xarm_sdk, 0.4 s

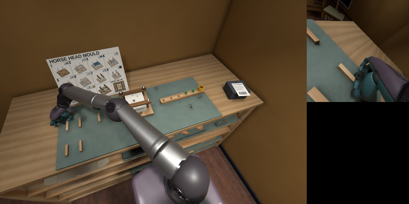R 589 497 9, 0 0 -100, -23 97 0, 19, tips 17 23 107, 17 71 108, 7 43 74, -10 41 66, -22 39 59. Base. Camera 15 132 750, 59 -20 -78, -32 -95 0
arm.set_servo_cartesian([589.3, 496.9, 8.5, 179.8, -0.2, -166.5])
arm.set_gripper_position(167)
arm.move_thumb(17.0, 23.2, 106.8)
arm.move_index(17.2, 71.0, 107.9)
arm.move_middle(6.5, 43.2, 73.8)
arm.move_ring(-9.7, 40.6, 65.9)
arm.move_little(-21.6, 39.1, 59.3)
base.move(0.0, 0.0, 0.0)

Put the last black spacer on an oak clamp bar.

arm.set_servo_cartesian([588.5, 497.0, 5.3, 179.8, -0.1, -166.5])
arm.set_gripper_position(103)
arm.move_thumb(17.0, 28.1, 106.6)
arm.move_index(17.2, 65.8, 107.5)
arm.move_middle(6.6, 43.3, 73.5)
arm.move_ring(-9.7, 40.5, 65.4)
arm.move_little(-21.3, 38.4, 58.6)
